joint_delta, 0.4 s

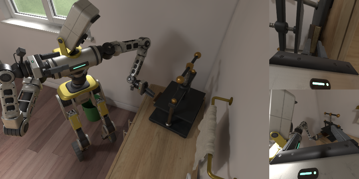R joints 63 35 3 124 -59 77 3, 278 -113 1314, 1 100 -7, 100 -1 1, 110. L joints 52 88 -125 126 -63 -79 -129, 331 407 856, 96 22 -14, -13 -5 -99, 22. Torso joints 388. Camera 977 -226 1731, -59 43 -68, 58 81 1

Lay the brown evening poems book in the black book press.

L528458548524701443415478
